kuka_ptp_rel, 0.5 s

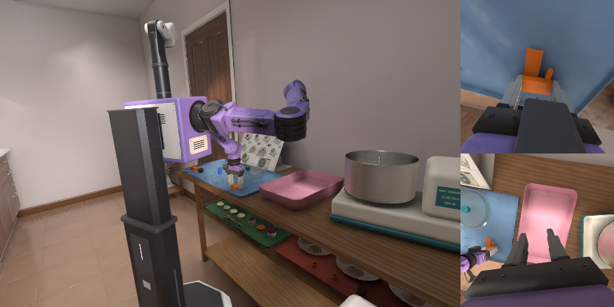R joints 130 102 67 121 51 109 -15, 428 -449 291, 33 2 -94, -1 -100 -3, 40. L joints 91 -13 57 83 -66 -67 103, 355 -128 19, 0 0 -100, -17 -99 0, 57. Torso joints 800. Base. Camera -638 -767 463, 81 54 -22, 54 -84 -7

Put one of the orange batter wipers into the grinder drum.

R: PTP_REL {A1 2.08, A2 -7.15, A3 -6.62, A4 3.72, A5 16.24, A6 -9.41, A7 22.68}
L: PTP_REL {A1 2.12, A2 1.29, A3 1.89, A4 0.97, A5 4.11, A6 -1.75, A7 0.38}
L: GRIP(47.2)
